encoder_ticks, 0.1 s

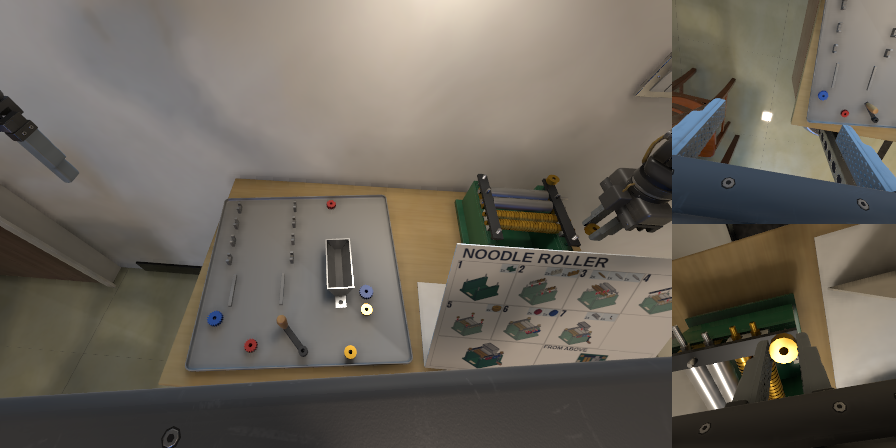R joints 123 73 -136 102 -74 6 -145, 413 -557 177, 0 0 -100, -99 15 0, 25. L joints 151 50 -135 118 -80 33 136, 420 400 396, 0 0 -100, -17 -98 0, 110. Torso joints 806. Base. Head -3 56. Camera 121 -4 670, 56 -3 -83, -5 -100 0
3444,2876,496,3210,1211,2115,402,25,3761,2622,512,3388,1140,2428,3592,110,806,0,0,2048,2012,2685

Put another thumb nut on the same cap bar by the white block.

3439,2874,497,3215,1215,2112,410,0,3761,2622,512,3388,1140,2428,3591,110,806,0,0,2048,2012,2685
